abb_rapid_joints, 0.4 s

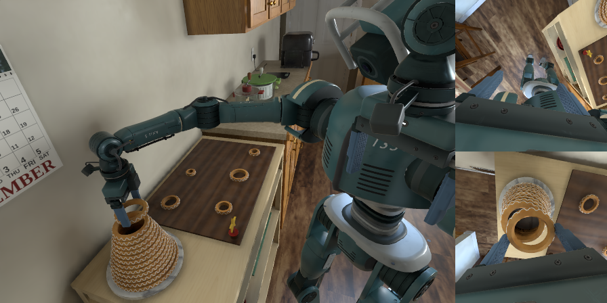R joints 91 31 -87 52 -91 94 44, 611 -289 223, -1 0 -100, -40 -92 0, 92. L joints 152 45 -99 119 -35 100 -104, 245 154 470, 0 0 -100, 0 -100 0, 110. Torso joints 492. Base. Camera 552 310 715, -33 -78 -53, -90 43 -7
T_ROB_R: MoveAbsJ [91.1,31.4,-86.8,51.5,-91.3,94.1,43.6], vmax, fine, tool0;
T_ROB_R: g_MoveTo 92.1;
T_ROB_L: MoveAbsJ [152.2,45.2,-99.0,119.4,-34.6,99.7,-104.2], vmax, fine, tool0;
T_ROB_L: g_MoveTo 110.0;
Set_torso [491.9];
Set_base [0.0,0.0,0.0];

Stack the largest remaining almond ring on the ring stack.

T_ROB_R: MoveAbsJ [90.0,27.5,-87.1,46.7,-91.9,92.4,42.6], vmax, fine, tool0;
T_ROB_R: g_MoveTo 89.0;
T_ROB_L: MoveAbsJ [152.2,45.3,-99.0,119.5,-34.6,99.7,-104.2], vmax, fine, tool0;
